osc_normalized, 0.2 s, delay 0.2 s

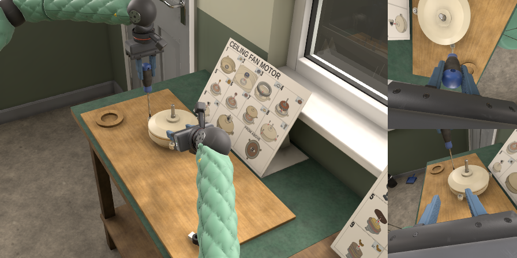R 736 -26 163, 2 91 -41, 100 -3 0, 52. L 753 226 226, 0 0 -100, -100 0 0, 32. Base. Camera 259 -941 936, 40 70 -60, 87 -50 0

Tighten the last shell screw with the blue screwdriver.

[0.000, 0.000, 0.000, 0.000, 0.000, 0.000, 0.06, 0.008, -0.006, -0.001, -0.004, 0.002, -0.646, 0.58, 0.000, 0.000, 0.000]
